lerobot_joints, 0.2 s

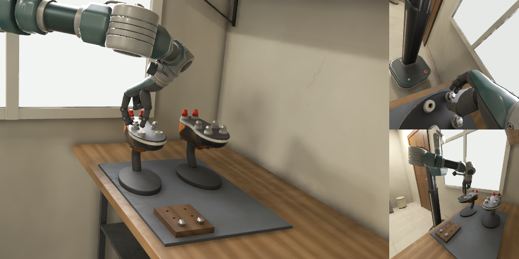R joints 85 66 -99 98 -56 73 91, 438 -226 202, 0 0 -100, -37 93 0, 26, tips 15 27 125, 23 69 126, 6 67 125, -10 42 57, -22 41 52. Torso joints 751. Base. Camera -384 -1273 533, 69 68 -25, 72 -69 10
{"j1.pos": 84.9, "j2.pos": 65.6, "j3.pos": -99.0, "j4.pos": 98.3, "j5.pos": -56.4, "j6.pos": 72.6, "j7.pos": 91.1, "grip.pos": 27, "thumb_x.pos": 14.7, "thumb_y.pos": 26.7, "thumb_z.pos": 124.9, "index_x.pos": 23.5, "index_y.pos": 68.7, "index_z.pos": 126.1, "middle_x.pos": 6.3, "middle_y.pos": 67.2, "middle_z.pos": 125.2, "ring_x.pos": -9.9, "ring_y.pos": 42.1, "ring_z.pos": 57.1, "little_x.pos": -22.1, "little_y.pos": 40.6, "little_z.pos": 51.9, "t1.pos": 750.6, "forward.pos": 0.0, "left.pos": 0.0, "turn_left.pos": 0.0}

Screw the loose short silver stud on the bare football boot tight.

{"j1.pos": 86.0, "j2.pos": 57.1, "j3.pos": -99.9, "j4.pos": 92.5, "j5.pos": -58.1, "j6.pos": 88.2, "j7.pos": 70.2, "grip.pos": 28, "thumb_x.pos": 14.9, "thumb_y.pos": 26.1, "thumb_z.pos": 124.9, "index_x.pos": 23.3, "index_y.pos": 68.0, "index_z.pos": 125.2, "middle_x.pos": 6.3, "middle_y.pos": 67.6, "middle_z.pos": 125.2, "ring_x.pos": -9.9, "ring_y.pos": 40.0, "ring_z.pos": 61.3, "little_x.pos": -21.0, "little_y.pos": 39.6, "little_z.pos": 55.9, "t1.pos": 750.7, "forward.pos": 0.1, "left.pos": 0.0, "turn_left.pos": 0.0}
